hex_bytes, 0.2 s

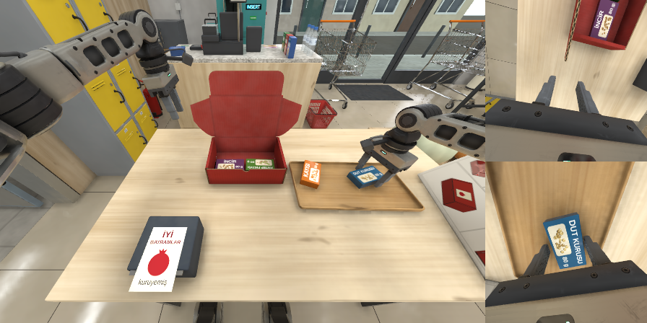R 417 409 346, 0 100 0, -31 0 95, 66. L -211 254 480, 13 99 0, 0 0 -100, 40. Base. Head 0 45. Camera 439, 0 71 71, 100 0 0

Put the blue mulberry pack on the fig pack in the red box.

8008008008008008006F6800800800800800800A22800800800800800
